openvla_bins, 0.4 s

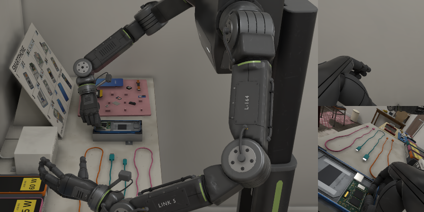R -205 70 1813, 21 87 44, 4 44 -90, 0, tips 14 29 90, 16 46 92, 6 36 58, -8 35 51, -18 34 47. L -226 130 1255, -42 -59 69, 85 0 52, 81, tips 13 10 103, 18 -89 104, 3 -89 105, -11 -90 102, -24 -88 86. Base. Camera 971, 3 -88 -48

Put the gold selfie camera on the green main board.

127 130 129 130 127 127 0 129 128 129 128 128 128 128 128 128 128 128 128 128 128 127 128 128 128 128 128 128 255 128 128 128 128 128 128 128 128 128 128 128 128 128 128 128 128 128 128
